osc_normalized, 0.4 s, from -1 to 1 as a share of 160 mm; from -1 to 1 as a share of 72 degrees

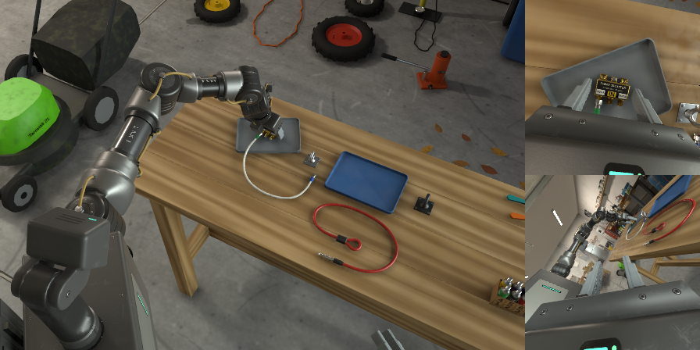R 587 -76 984, -18 98 0, 69 13 -71, 36. L 569 666 843, 29 24 -93, 63 -78 0, 72. Camera 249 -362 2046, 17 58 -80, 96 -29 -1

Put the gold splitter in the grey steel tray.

[0.000, 0.000, 0.000, 0.000, 0.000, 0.000, 0.34, -0.096, -0.083, 0.354, 0.000, 0.000, 0.000, -0.31]
